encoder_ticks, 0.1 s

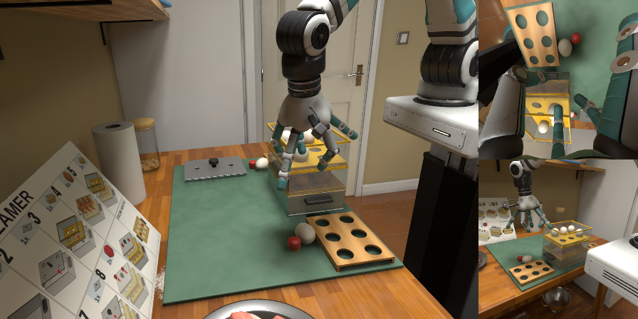R joints -24 26 100 -7 65 88, 521 177 204, -13 -18 -98, 50 -86 9, 60, tips 0 -38 146, 112 -36 129, 22 31 146, -22 31 147, -113 -37 129. Torso joints 773. Base. Camera 751 756 459, -14 -91 -38, -99 16 -4
1775,2346,3188,1972,2786,3050,60,0,-38,146,112,-36,129,22,31,146,-22,31,147,-113,-37,129,773,0,0,2048

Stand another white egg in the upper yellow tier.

1773,2395,3181,1987,2744,3151,60,0,-37,146,112,-36,129,22,31,146,-21,30,147,-113,-37,130,773,0,0,2048
